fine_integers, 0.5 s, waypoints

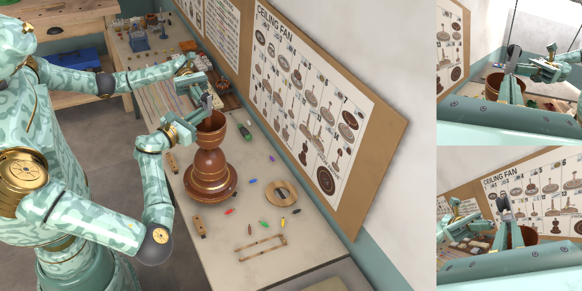R 532 -13 372, 91 42 2, 42 -91 -1, 10. L 556 66 364, 0 -100 1, -100 0 0, 2. Base. Camera 250 -867 1103, 26 67 -70, 93 -37 -1
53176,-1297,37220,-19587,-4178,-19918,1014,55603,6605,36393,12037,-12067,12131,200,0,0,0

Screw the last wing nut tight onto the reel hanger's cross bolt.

53796,-2144,37074,-16918,-7701,-17087,7,55631,6593,36380,12037,-12068,12124,25,-12,1,1
